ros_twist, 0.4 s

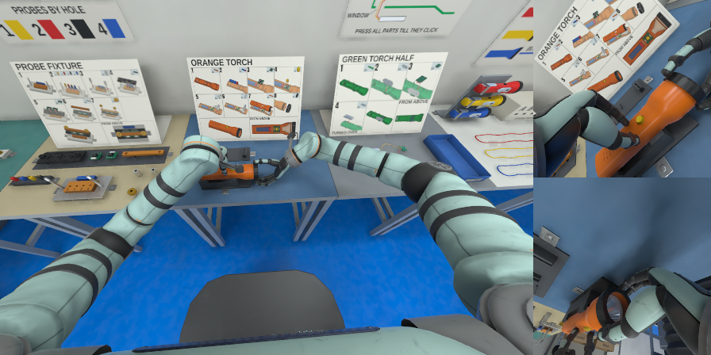R 495 -1 853, 0 100 -1, -29 -1 -96, 65, tips 12 0 104, 18 78 105, 3 78 106. L 494 102 885, 2 0 -100, -100 1 -2, 10, tips 14 -21 106, 13 -51 106, 6 -37 62. Base. Head -4 48. Camera 134 -6 1349, 56 -4 -83, -7 -100 1

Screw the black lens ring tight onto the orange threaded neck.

right_twist: {linear: {x: 0.002, y: -0.001, z: 0.001}, angular: {x: 0.00, y: -2.19, z: 0.00}}
right_gripper: {position: 0.065}
right_thumb: {thumb_x: 0.000, thumb_y: 0.000, thumb_z: 0.000}
right_index: {index_x: 0.000, index_y: 0.000, index_z: 0.000}
right_middle: {middle_x: 0.002, middle_y: 0.000, middle_z: -0.001}
left_twist: {linear: {x: -0.003, y: -0.001, z: -0.002}, angular: {x: 0.00, y: 0.00, z: 0.00}}
left_gripper: {position: 0.009}
left_thumb: {thumb_x: -0.002, thumb_y: -0.006, thumb_z: -0.002}
left_index: {index_x: 0.002, index_y: 0.003, index_z: -0.003}
left_middle: {middle_x: 0.000, middle_y: 0.000, middle_z: 0.000}
cmd_vel: {linear: {x: 0.000, y: 0.000}, angular: {z: 0.000}}
head: {pan: 0.00, tilt: 0.00}
